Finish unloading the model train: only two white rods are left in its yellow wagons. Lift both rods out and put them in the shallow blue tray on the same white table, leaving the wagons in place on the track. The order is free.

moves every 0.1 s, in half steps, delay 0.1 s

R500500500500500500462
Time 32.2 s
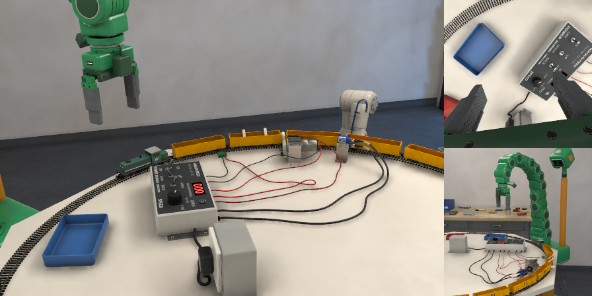C524 R442587485500600500555500583094e379515509

R508502509502502501500
R521508528503508503500
R536516548507514504500
R548522561509516505500
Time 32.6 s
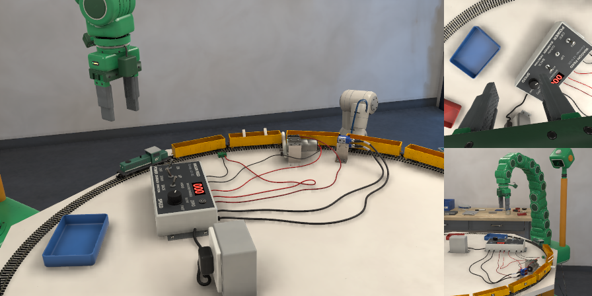C524 R445588489498600502559499581056e381516510

R555526572511518506500
R557528579512522507500
R559528580513522506500
R560530581513522506500
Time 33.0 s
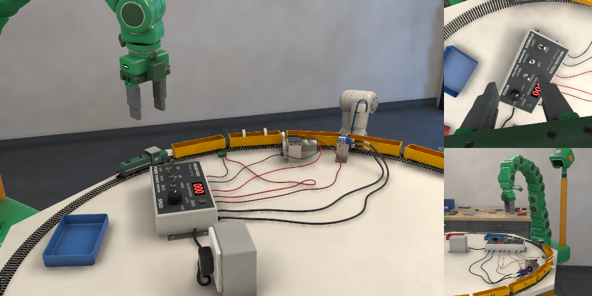C524 R457593504494599510570497571056e393521513

R562528582513522506500
R560528581513522506500
R560530581513522506500
R560528581513522506500
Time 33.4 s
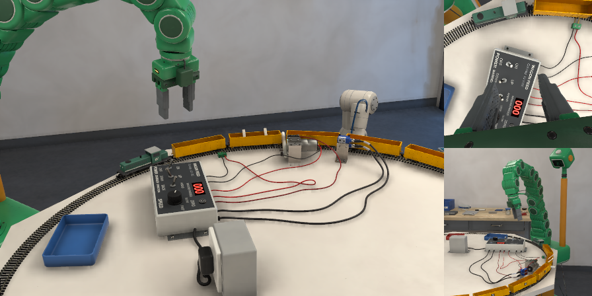C524 R470600521491598519581495559056e407528515

R562530582513522506500
R560532581513522506500
R560528581513522506500
R560530581513522506500
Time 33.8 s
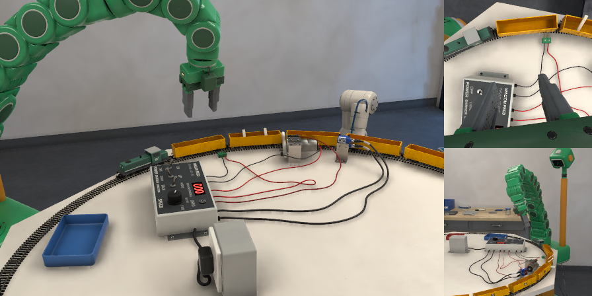C524 R483606538490595529589495545056e421537518

R559532583513522506500
R559532583513522506500
R559532583513524506500
R557534581513524506500
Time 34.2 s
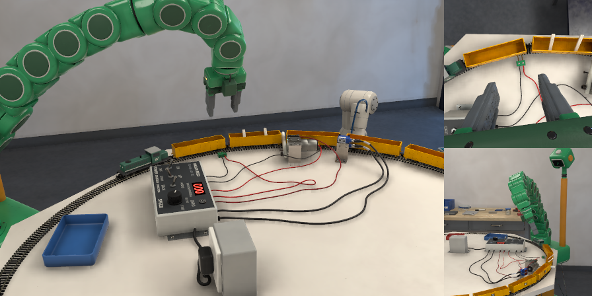C524 R496612556490592539595497530056e434548521

R556534580515522504500
R551532576513520503500
R540532567510516503500
R530528551506510502500
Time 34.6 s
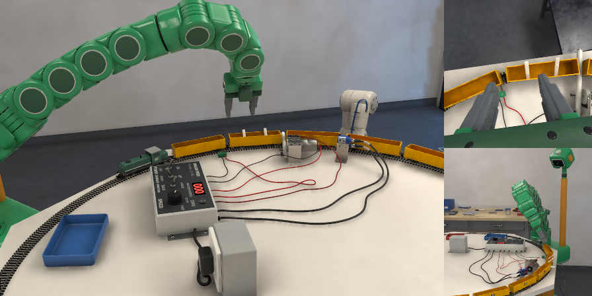C524 R508620572493588548599500515056e445560527

R519518534503506500500
hold
hold
hold
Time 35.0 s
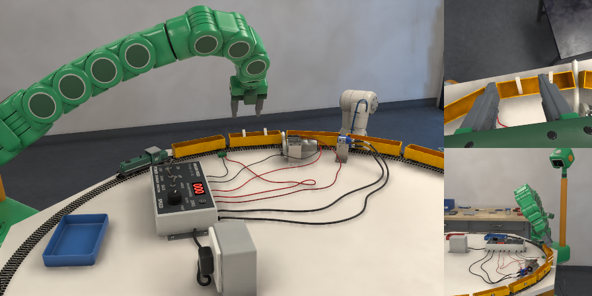C524 R511623578494587549599500511056e449565530

hold
hold
R496516507500500500466
R493534515
R492546522
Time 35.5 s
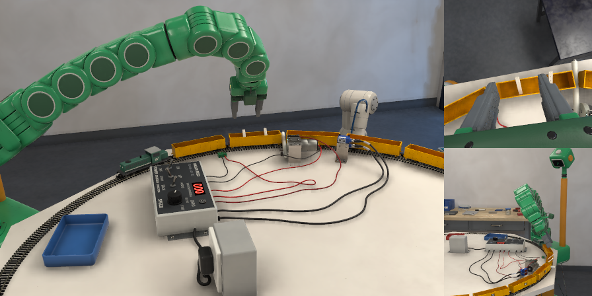C524 R511623578494587549599500511056e449565531

R491548524
R495538522
R497526516
R498520512
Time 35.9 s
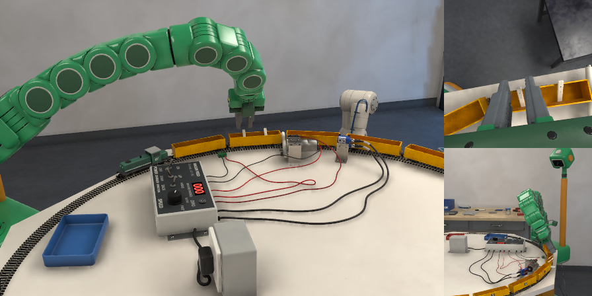C524 R509634583494587550599500511022e448567535

R499514507
hold
R500500500
hold
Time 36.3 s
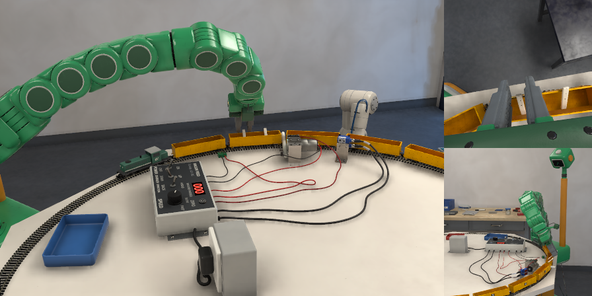C524 R509637585494587549599500511022e448568536

hold
R500498500500500500478
hold
hold
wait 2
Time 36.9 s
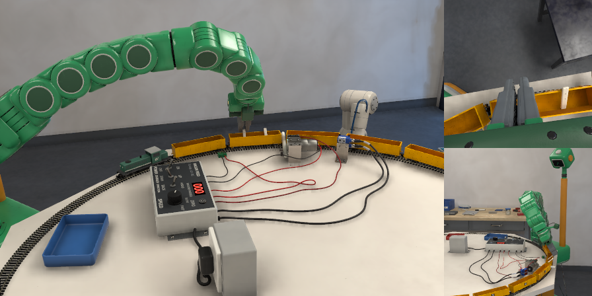C524 R509637585494587549599500511007e448568536

hold
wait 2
R496478505
R492454509
R486432501498500499500
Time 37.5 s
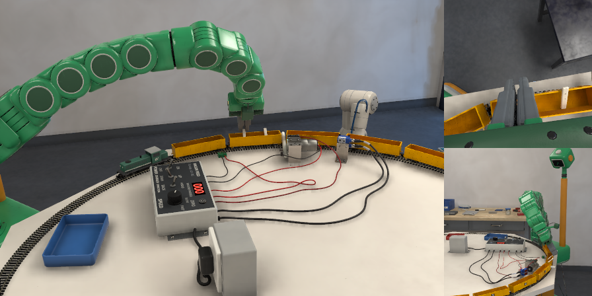C524 R509637585494587549599500511007e448567536

R475426487497500500500
R459436458492502501500
R448458431489502501500
R444476414487502500500
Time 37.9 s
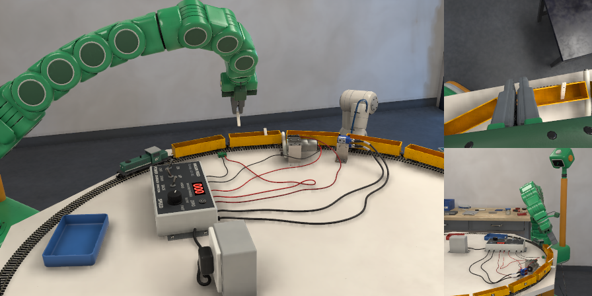C524 R505622584495588548599499511007e441557535

R442486410484500500500
R439492410483500502500
R438496409485500503500
R439496408486502501500
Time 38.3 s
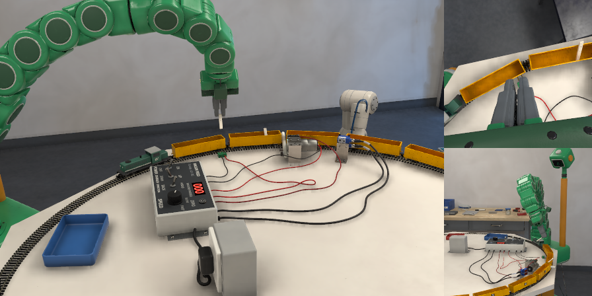C524 R491618564497592539600499509007e427544530

R440498409486502501500
R442498407484502500500
R440500409484502500500
R440500406486502501500
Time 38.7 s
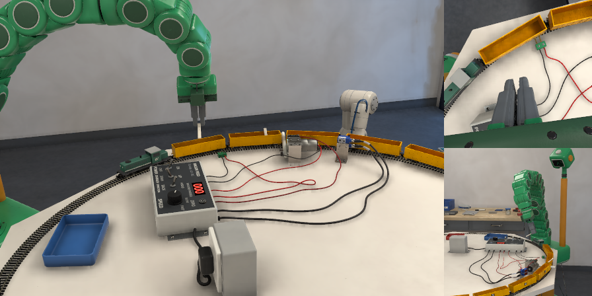C524 R478617545498595530600500507007e414536525

R439498408486500501500
R439500408486500501500
R440500409484502500500
R440502409484502500500
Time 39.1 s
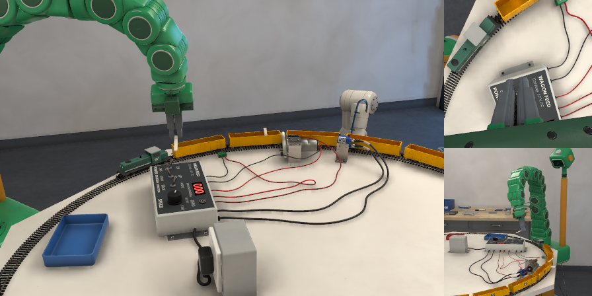C524 R465617526499598521600500506007e401530520

R440502409486502501500
R439504408486502501500
R439506408486502501500
R440508409484502500500
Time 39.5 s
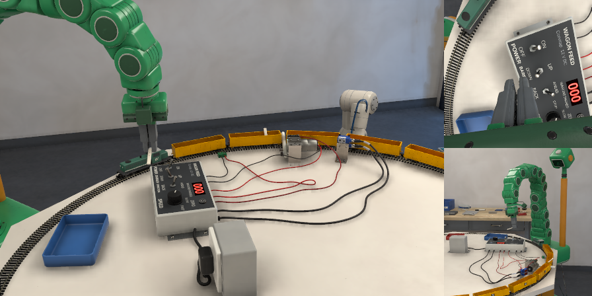C524 R452618507500599511600500504007e391526516

R440512409484502500500
R439518410484502500500
R439522410486502501500
R441530412486502501500
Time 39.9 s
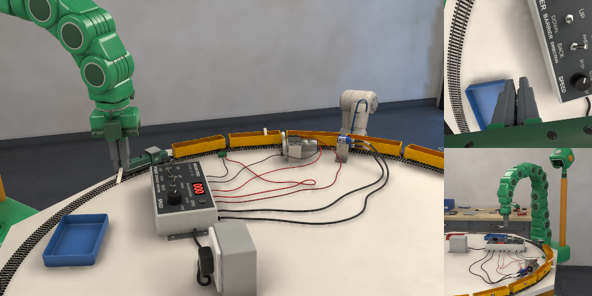C524 R439620488501600501600499503007e381525512

R445538416486502501500
R450546425486502501500
R459556437489502501500
R469556456493500499500
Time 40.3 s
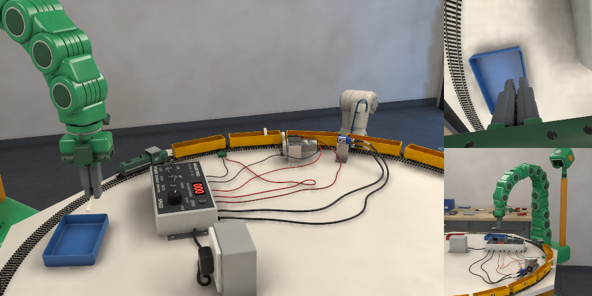C524 R427628470500600492600500501007e377527507

R483548473
R491530490
hold
hold
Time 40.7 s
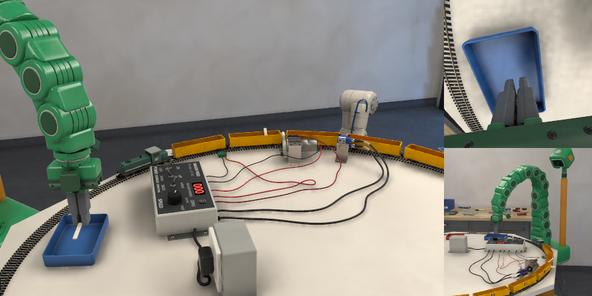C524 R422638464500599489600500501007e378531503

hold
R498514499
R496530499
R497538500
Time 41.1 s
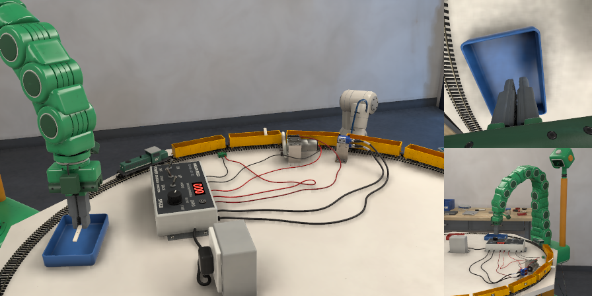C524 R422640464500599489600500501007e378531503

R500536500
R500528500
R497518500
R497510500
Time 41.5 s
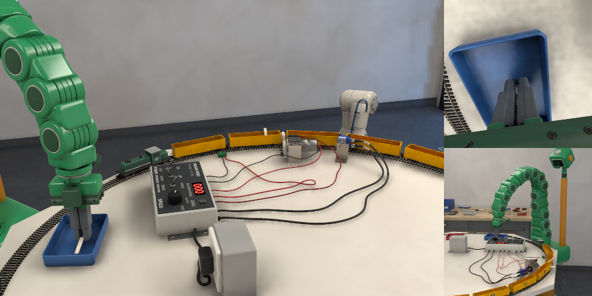C524 R422646464500599489600500502007e381535502

hold
hold
hold
R500500500500498500510
hold
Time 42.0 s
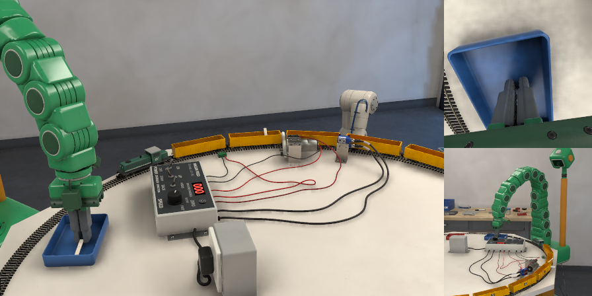C524 R422648464500599489600500502007e381535502

R500500500500500500500
hold
hold
hold
R502476501
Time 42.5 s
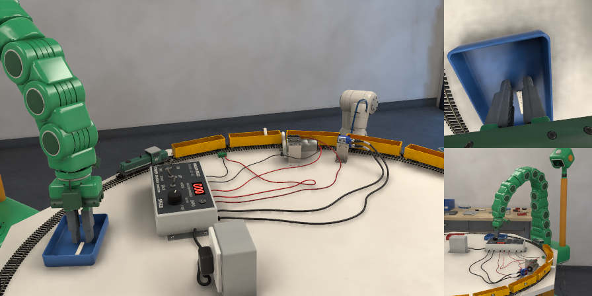C524 R422648464500599489600500502017e381535501

R505450507e481476507
R511428515502500501500
R522416524504500501500
R535414537508500499500
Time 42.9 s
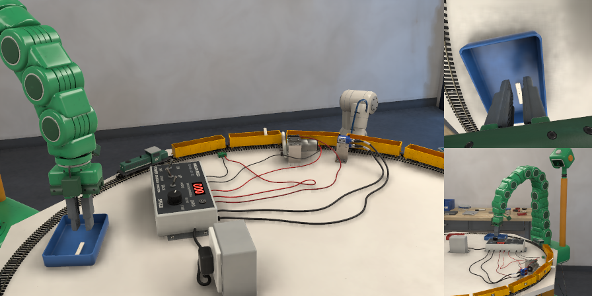C524 R423639465500599489600500502017e378531503

R546424551511498499539
R558440564513498500500
R565460575513500500500
R571474580514498499500
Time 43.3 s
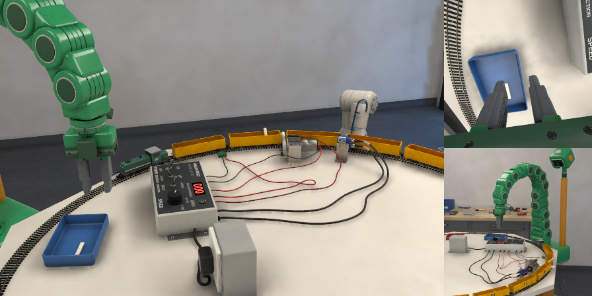C524 R432623476500600496600500503040e378526507

R573484581516498500500
R576488581514498499500
R574490583514500499500
R574494583514500499500
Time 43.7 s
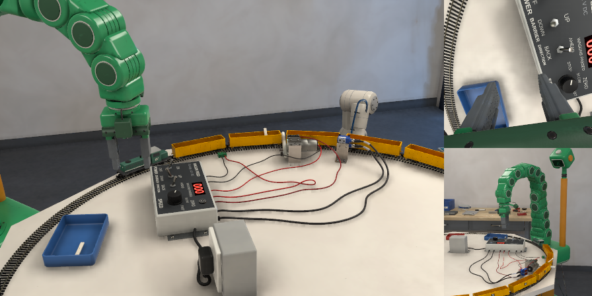C524 R448618492500600505600500504056e388526511

R576494584514498499500
R574496583514498499500
R574496583515498497500
R574500583515500497500
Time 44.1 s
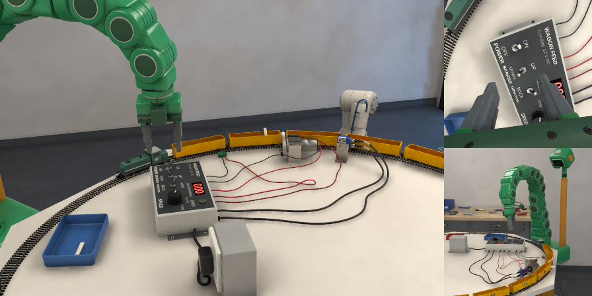C524 R464617509500599514600499505056e401530514

R574498583515500497500
R574500583516498500500
R574502583514498499500
R576502584515500497500
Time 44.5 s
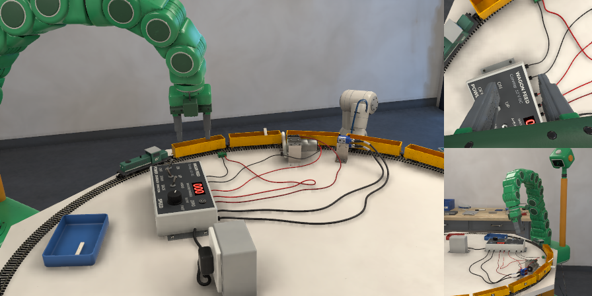C524 R479617526500597524600499506056e414536517

R575504585515500497500
R572504583515500497500
R572506583515500497500
R572508586515498497500
